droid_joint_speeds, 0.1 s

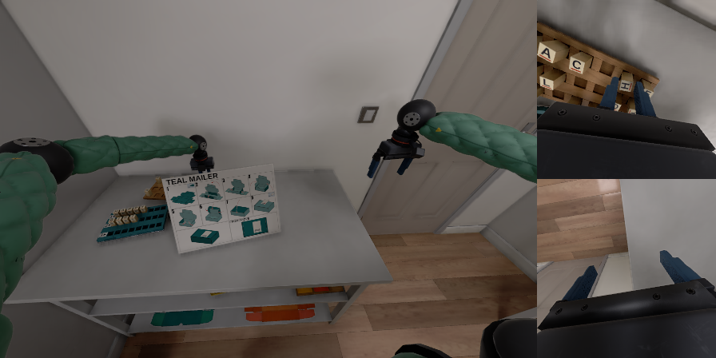R joints 58 82 -51 120 -90 98 -144, 601 -518 1081, 0 0 -100, 0 100 0, 110. L joints 90 29 -113 68 -81 69 39, 961 209 855, -1 0 -100, 1 -100 0, 28. Torso joints 707. Base. Camera 149 -17 1477, 77 -11 -63, -15 -99 0

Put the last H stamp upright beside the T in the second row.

[0.00, 0.01, 0.00, 0.00, 0.00, 0.00, -0.01, 0.00, -0.03, -0.02, 0.00, -0.05, -0.01, -0.02, -0.02, 0.75, 0.000, 0.000, 0.000, 0.00]
